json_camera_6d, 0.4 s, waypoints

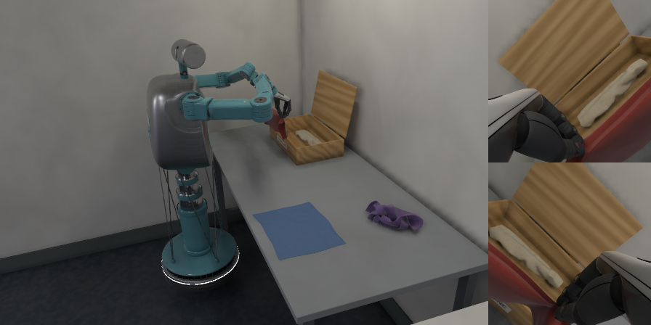R 200 -246 2062, 9 89 44, 96 -20 21, 0, tips 14 38 125, 20 51 126, 5 52 126. L 137 -338 2259, 8 89 44, -96 19 -22, 0, tips 16 -39 125, 20 -47 124, 7 -50 126. Base. Camera 963, -8 -89 -44
{"right": {"position": [0.200, -0.246, 2.062], "rotation": [-0.275, -0.404, 0.873, 0.957, -0.200, 0.209], "gripper": 0.000, "thumb": [0.014, 0.038, 0.125], "index": [0.020, 0.051, 0.126], "middle": [0.005, 0.052, 0.126]}, "left": {"position": [0.137, -0.338, 2.259], "rotation": [0.281, 0.408, -0.869, -0.956, 0.194, -0.218], "gripper": 0.000, "thumb": [0.016, -0.039, 0.125], "index": [0.020, -0.047, 0.124], "middle": [0.007, -0.050, 0.126]}, "base": [0.000, 0.000, 0.000]}

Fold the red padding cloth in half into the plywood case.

{"right": {"position": [0.248, -0.250, 2.072], "rotation": [-0.276, -0.406, 0.871, 0.956, -0.207, 0.206], "gripper": 0.000, "thumb": [0.018, 0.072, 0.110], "index": [0.019, 0.031, 0.116], "middle": [0.005, 0.040, 0.120]}, "left": {"position": [0.185, -0.342, 2.270], "rotation": [0.277, 0.407, -0.870, -0.956, 0.210, -0.206], "gripper": 0.000, "thumb": [0.019, -0.072, 0.110], "index": [0.019, -0.031, 0.116], "middle": [0.005, -0.039, 0.120]}, "base": [0.000, 0.000, 0.000]}
